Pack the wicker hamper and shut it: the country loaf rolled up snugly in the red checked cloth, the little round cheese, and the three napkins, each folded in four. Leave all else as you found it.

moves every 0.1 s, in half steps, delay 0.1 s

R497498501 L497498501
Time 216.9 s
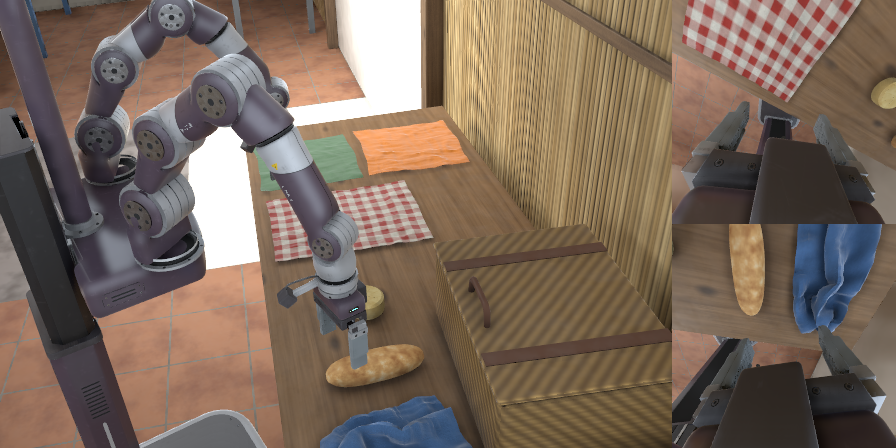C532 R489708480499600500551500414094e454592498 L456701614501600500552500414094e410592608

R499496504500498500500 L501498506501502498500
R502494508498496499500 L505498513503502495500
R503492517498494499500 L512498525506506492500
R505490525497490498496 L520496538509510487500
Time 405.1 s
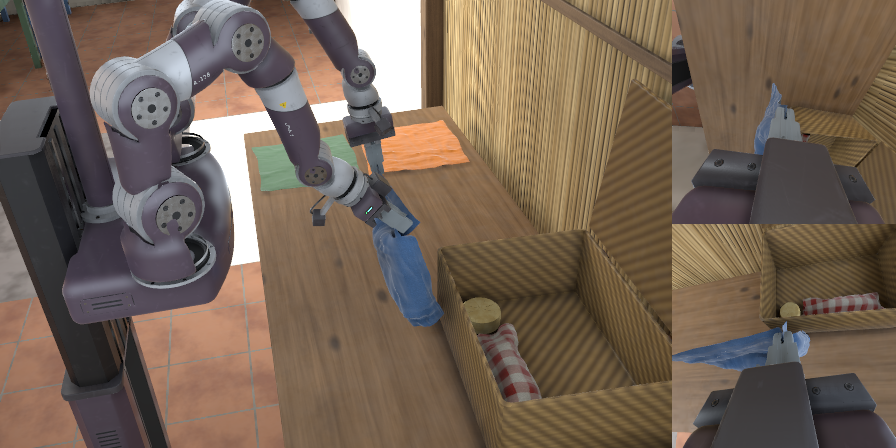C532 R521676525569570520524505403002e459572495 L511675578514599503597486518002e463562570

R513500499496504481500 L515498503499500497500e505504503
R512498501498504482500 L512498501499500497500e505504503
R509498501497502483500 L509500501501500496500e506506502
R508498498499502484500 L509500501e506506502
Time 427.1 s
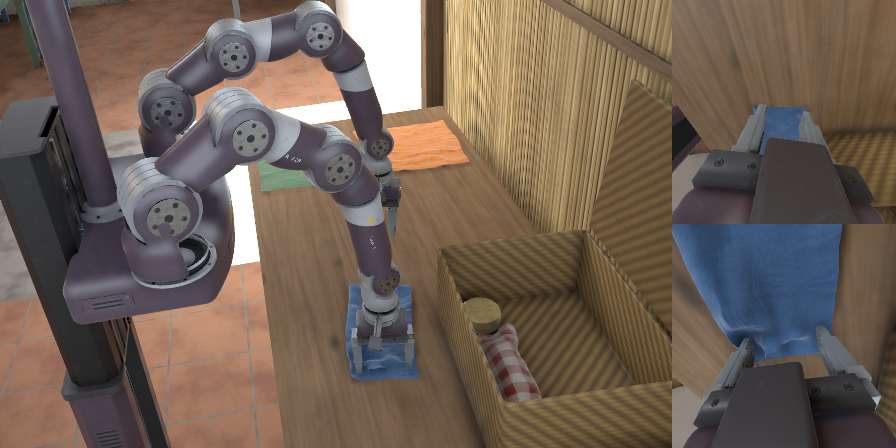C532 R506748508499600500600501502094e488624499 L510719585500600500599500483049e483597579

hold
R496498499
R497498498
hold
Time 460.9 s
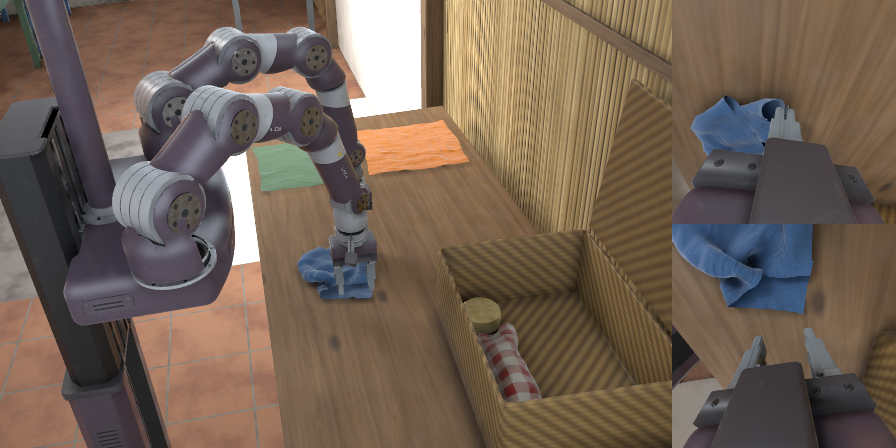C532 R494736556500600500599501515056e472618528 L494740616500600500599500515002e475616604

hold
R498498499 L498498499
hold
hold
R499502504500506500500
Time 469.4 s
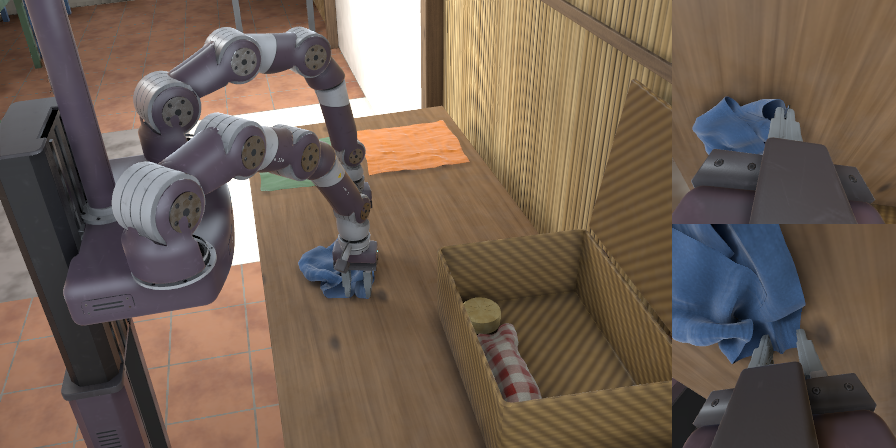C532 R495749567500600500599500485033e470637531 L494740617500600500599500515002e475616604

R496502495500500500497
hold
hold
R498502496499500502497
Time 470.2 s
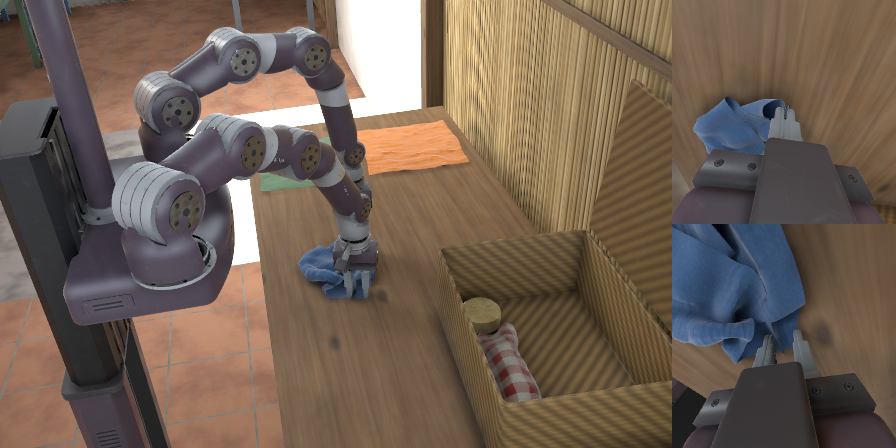C532 R495749567500600500599500485027e470637531 L494740617500600500599500515002e475616604

hold
R498502496500500500497
hold
R498502496500500500497
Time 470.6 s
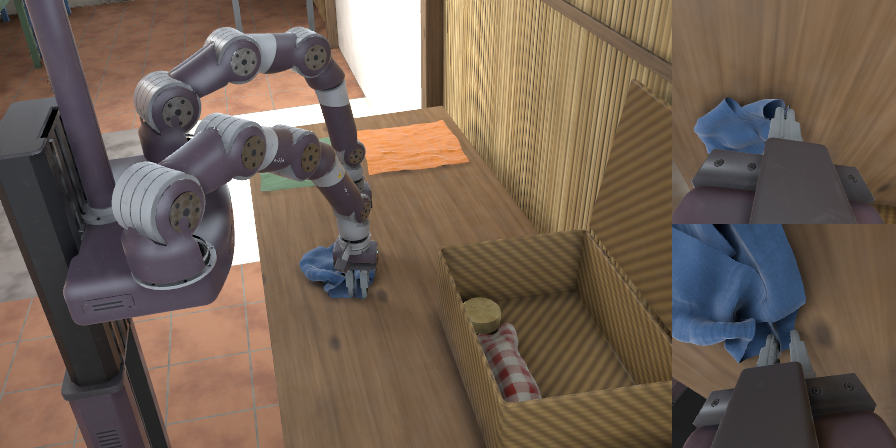C532 R495749567500600500599500485020e470637531 L494740617500600500599500515002e475616604

hold
hold
hold
R498502496500500500493
hold
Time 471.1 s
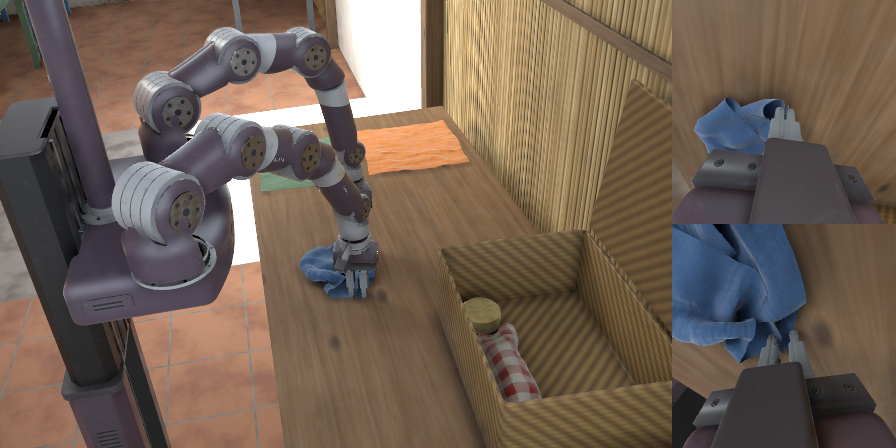C532 R495749567500600500599500485012e470637531 L494740617500600500599500515002e475616604

hold
hold
R498502496500500500496
hold
hold
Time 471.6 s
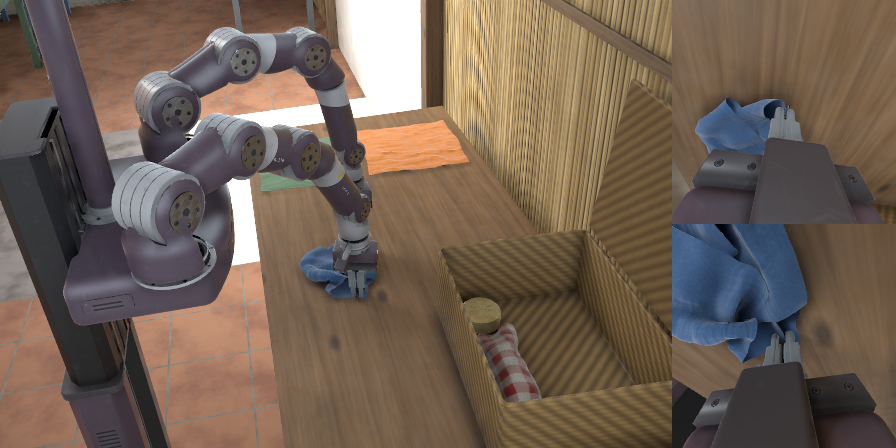C532 R495749567500600500599500485007e470637531 L494740617500600500599500515002e475616604

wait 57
R500498493500498500500 L499494497
R502490490500496500500 L501490496
R506478485500492500495 L500486493
R509468480500490500500 L500480490500498500500
R513460477500486500500 L502474487
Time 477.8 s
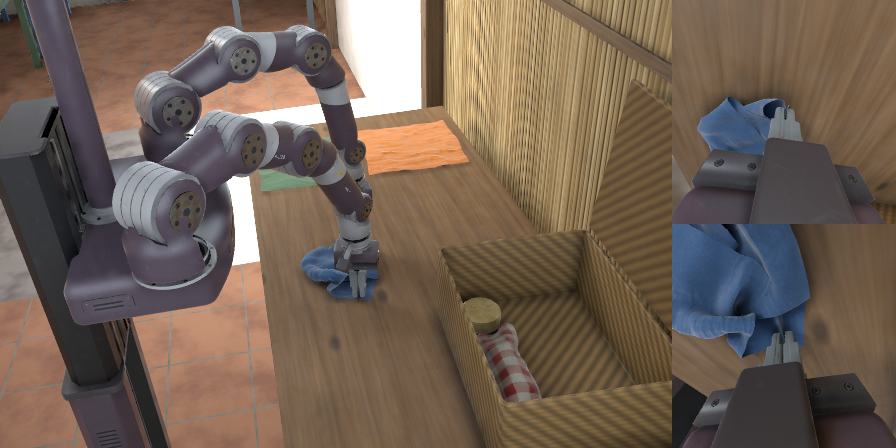C532 R496746565500600500599500489002e471631530 L494738616500600500599500515002e475614603

R515456471500486500500 L505470486500496500500
R518452471500486500500 L503468485
R519452469500484500500 L503468485
R517452468500486500500 L503468485500498500500
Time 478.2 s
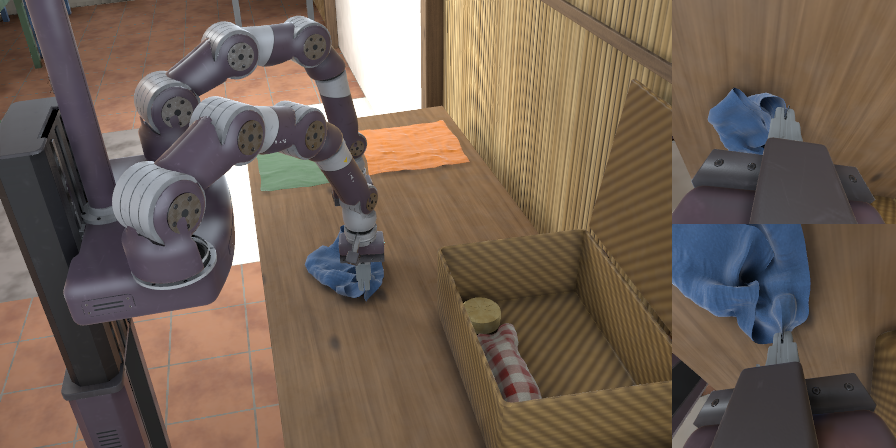C532 R499738560500600501600500498002e474623528 L495732614500600500599500517002e475609602

R518454471498488499500 L504468483
R517458473497490501500 L504468483
R517460473499492502500 L507468483
R517460473500494500500 L508468481
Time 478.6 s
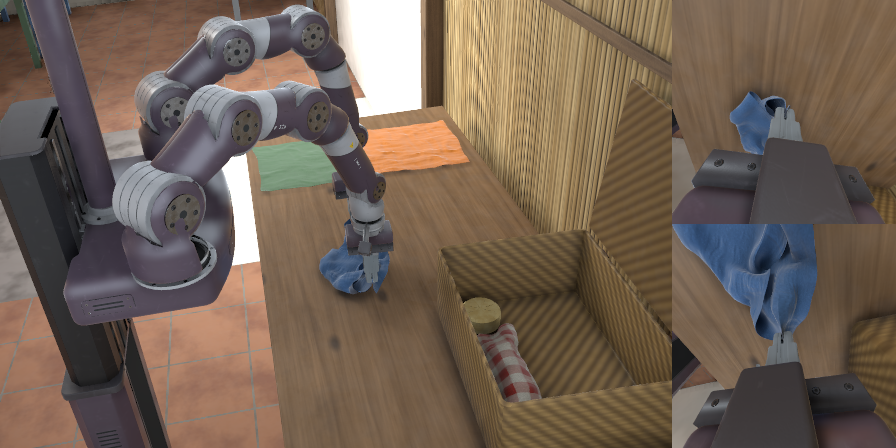C532 R503728555500600500600500508002e476613524 L496726611500600501598500518002e475603599

R518460471500494500500 L509466480
R516462470500494500500 L509466477
R516462470500494500500 L510466475
R519462469498494499500 L513464475
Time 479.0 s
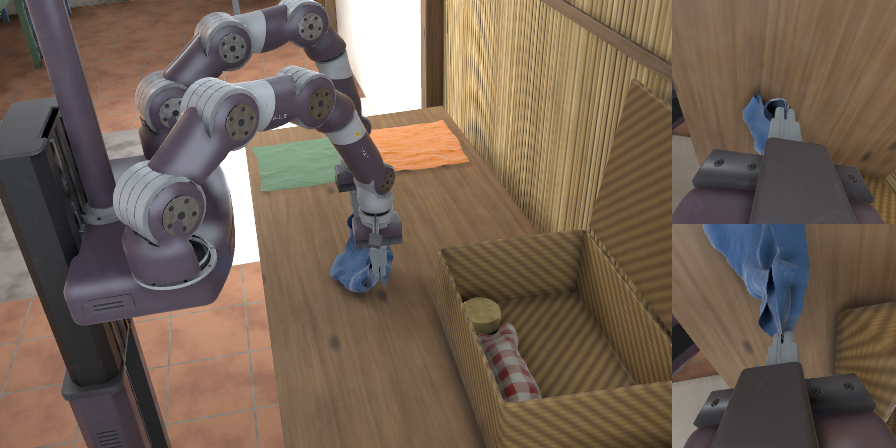C532 R507720549500600501599500513002e479605520 L498719607500600501598500518002e475597595

R519460469498494499500 L514464473
R519460469500496500500 L514464473
R519462469500496500500 L514464473
R518462471 L514464473
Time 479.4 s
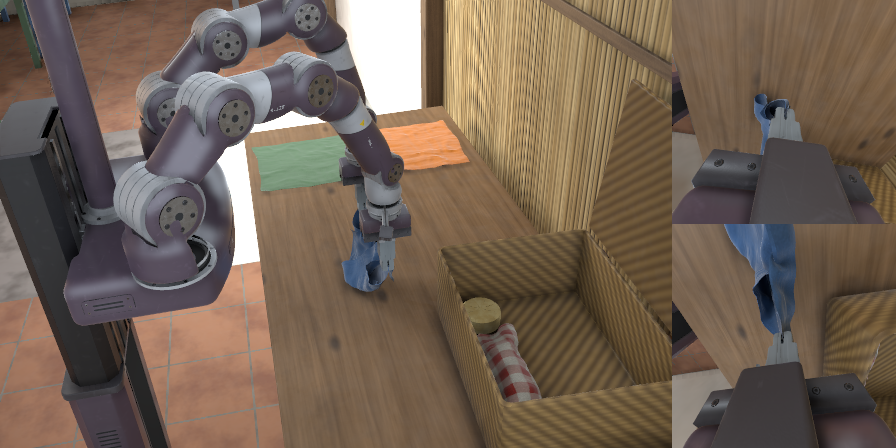C532 R512711542500600501599500517002e480597514 L502711601500600500598500518002e475589589

R517462473 L514462476
R518460474500498500500 L514462476
R517460473 L514462476
R517458473 L517458475
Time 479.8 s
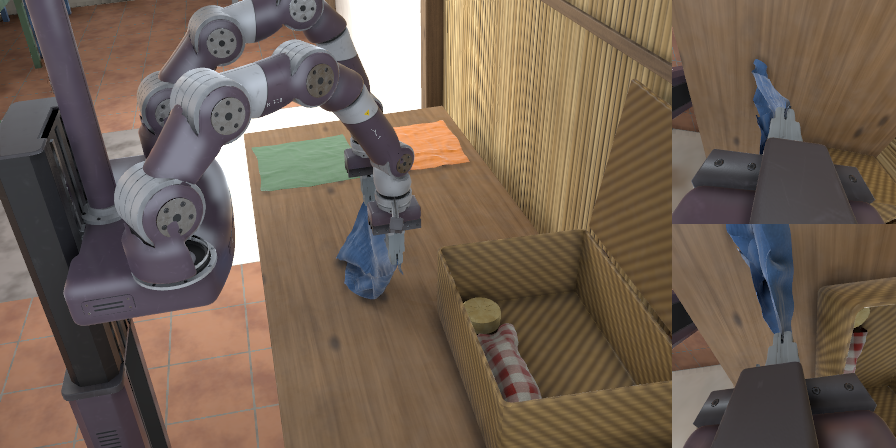C532 R517703536500600501598500518002e481590509 L505703596500600500598500518002e474584584

R519454472 L517454475
R519454472 L518452474
R518454474 L520454475
R517458475 L518458478
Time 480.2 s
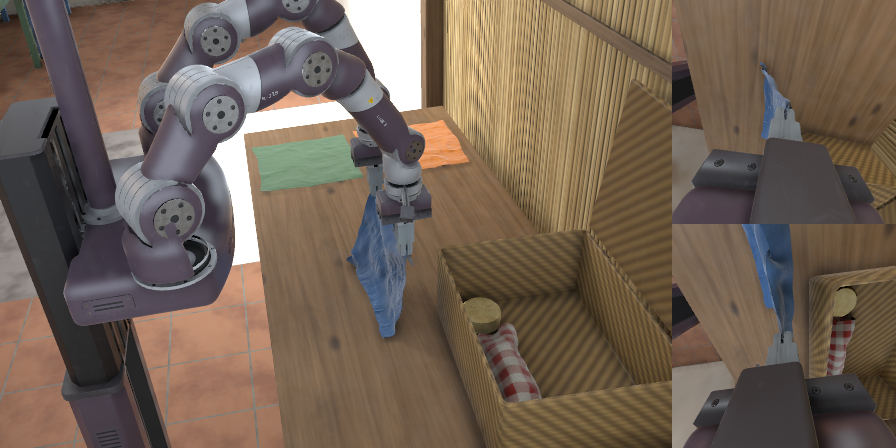C532 R521693531500600501598500518002e481584504 L510693591500600500598500518002e472578579

R515464479 L514464480
R510472485 L512472486
R506482492 L507480490
R502490494 L502490494
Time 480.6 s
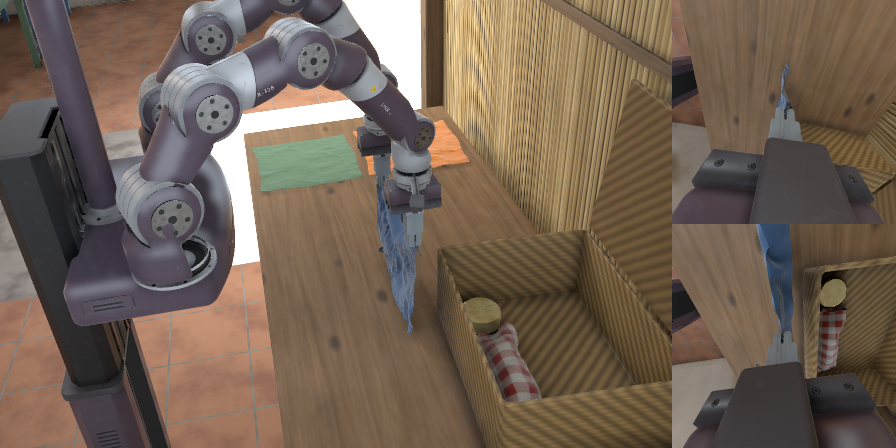C532 R524687527500600501598500518002e481581501 L513687587500600500598500518002e471575577

L499496497
hold
hold
hold
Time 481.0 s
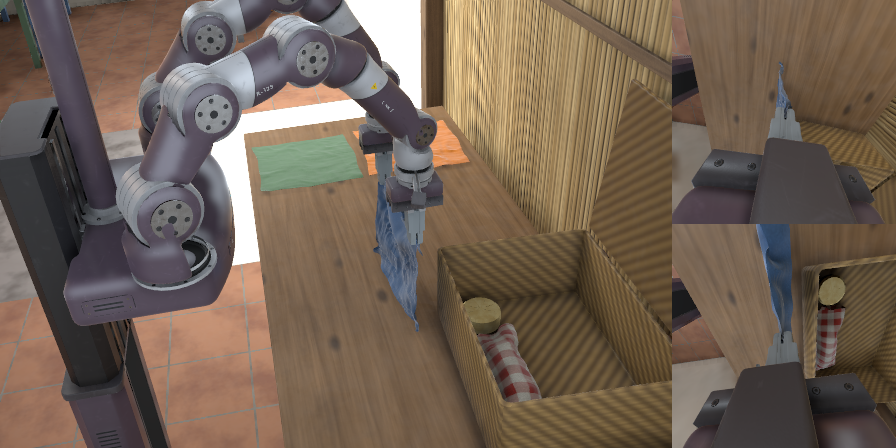C532 R525686527500600500598500518002e481580501 L514686587500600500598500518002e471575577

hold
hold
hold
hold
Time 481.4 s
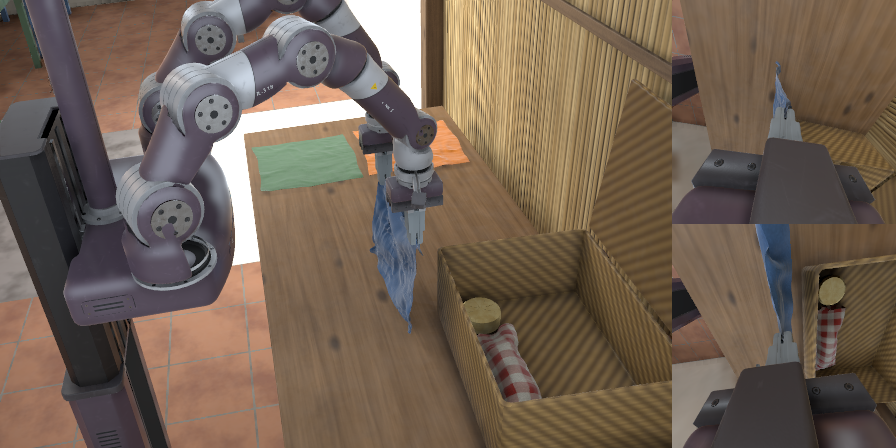C532 R525686527500600500598500518002e481580501 L513686587500600500598500518002e471575577

hold
hold
hold
hold
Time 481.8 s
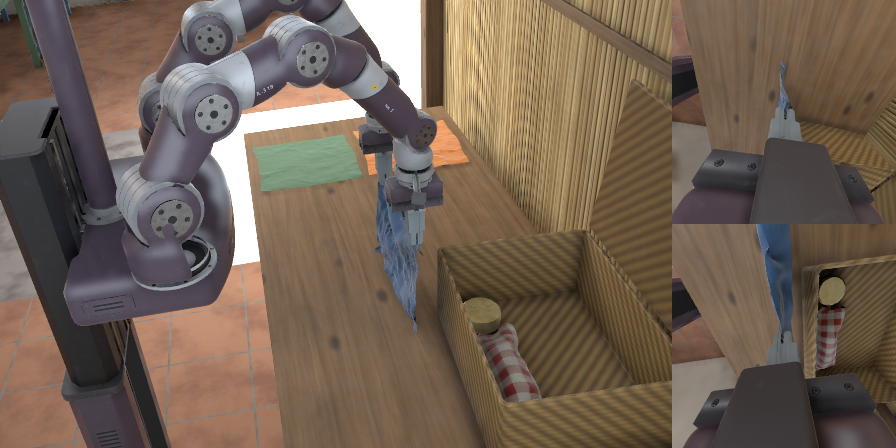C532 R525686527500600500598500518002e481580501 L513686587500600500598500518002e471575577

hold
hold
hold
hold
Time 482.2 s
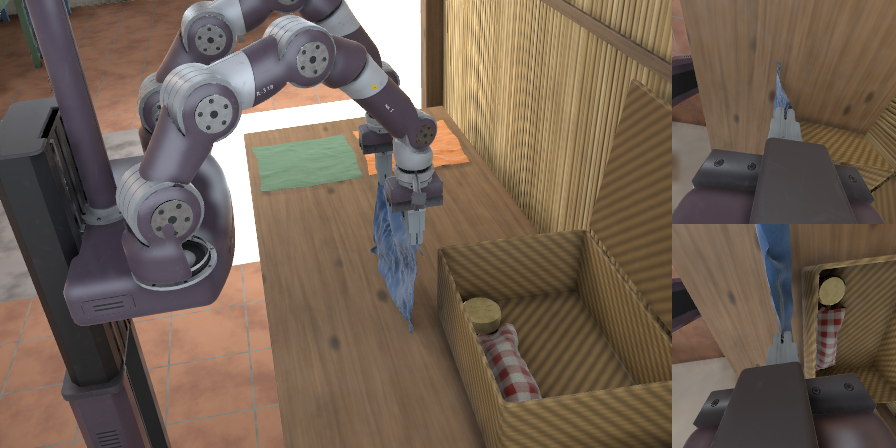C532 R525686527500600500598500518002e481580501 L513686587500600500598500518002e471575577

hold
hold
hold
hold
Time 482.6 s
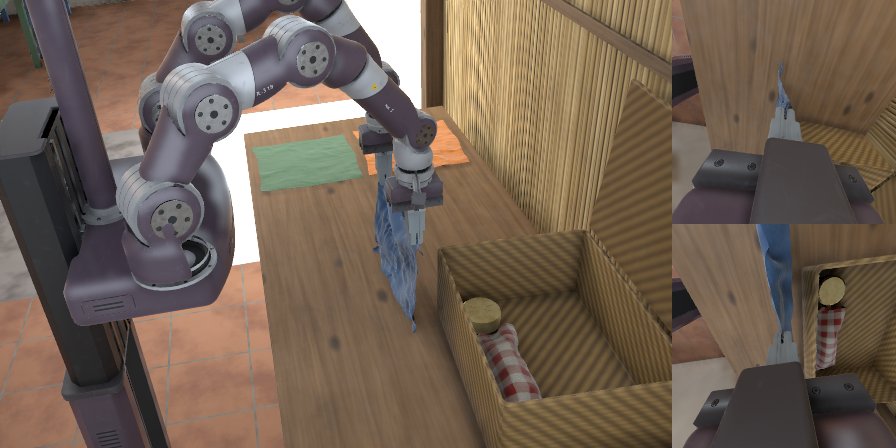C532 R525686527500600500598500518002e481580501 L513686587500600500598500518002e471575577

hold
hold
hold
hold
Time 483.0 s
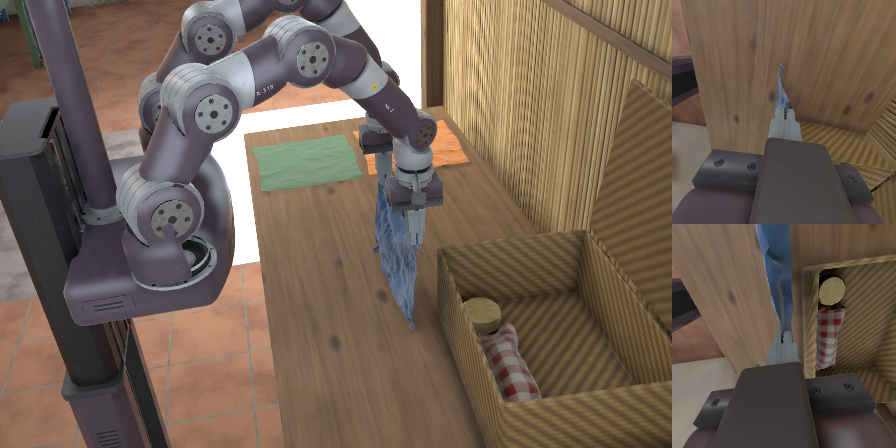C532 R525686527500600500598500518002e481580501 L513686587500600500598500518002e471575577

hold
hold
R503498499 L501498498
R507498500 L507500500
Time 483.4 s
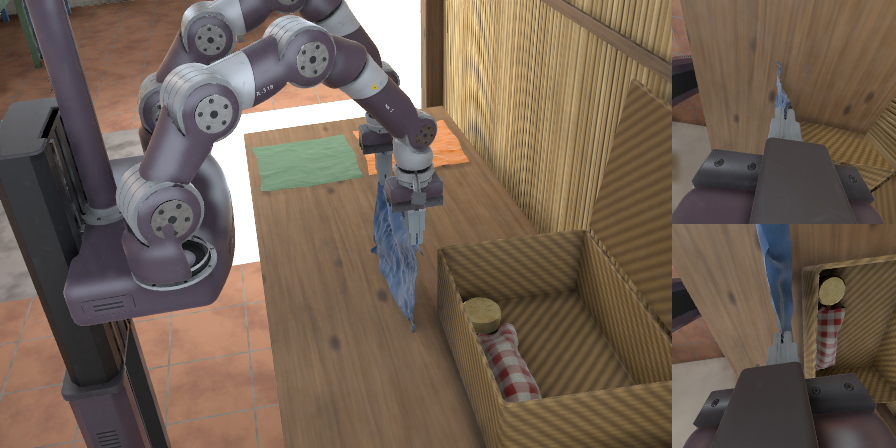C532 R525686527500600500598500518002e481581501 L514686587500600500598500518002e471575576

R512496501 L513502502
R516496501 L518504503
R520496502 L520504502
R523496502 L520506502
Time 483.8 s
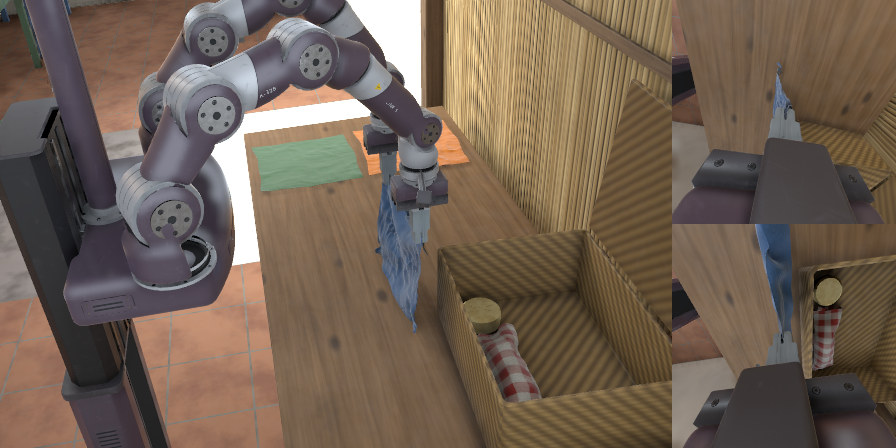C532 R527686527500600500598500518002e482582501 L516687587500600500598500518002e472577577

R520496502 L519506504
R516496501 L518508503
R508498498 L512508501
R503500499 L501510498
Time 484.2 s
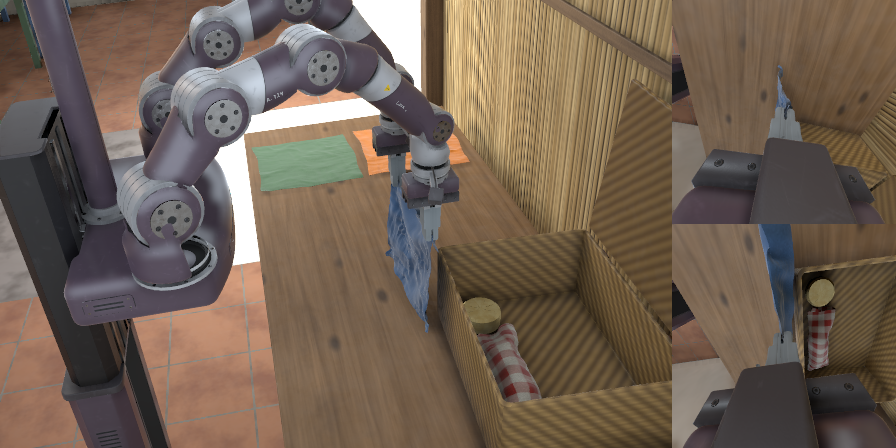C532 R533685528500600500598500518002e485584501 L521689588500600500598501518002e475581577

R490508498500500500500 L488514496
R475516495499500502500 L475520495499500502500
R464524492498500503500 L466522493499500504500
R461528493498500503500 L460526492499500504500
